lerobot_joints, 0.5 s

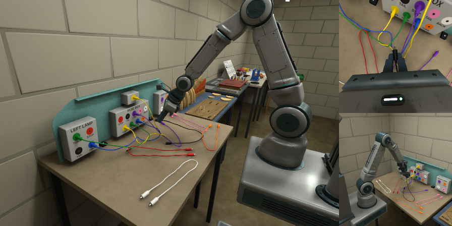R joints 13 23 15 123 -11 4 -16, 581 14 131, 50 8 -86, 40 -90 15, 11. Torso joints 556. Base. Camera 173 723 492, 42 -83 -37, -88 -46 4
{"j1.pos": 13.1, "j2.pos": 23.2, "j3.pos": 14.7, "j4.pos": 123.3, "j5.pos": -10.9, "j6.pos": 4.1, "j7.pos": -16.4, "grip.pos": 10, "t1.pos": 555.8, "forward.pos": 0.0, "left.pos": 0.0, "turn_left.pos": 0.0}

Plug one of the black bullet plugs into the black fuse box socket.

{"j1.pos": -24.3, "j2.pos": 28.0, "j3.pos": -19.2, "j4.pos": 113.8, "j5.pos": -17.9, "j6.pos": 10.5, "j7.pos": 16.4, "grip.pos": 0, "t1.pos": 556.5, "forward.pos": 0.0, "left.pos": 0.0, "turn_left.pos": 0.0}
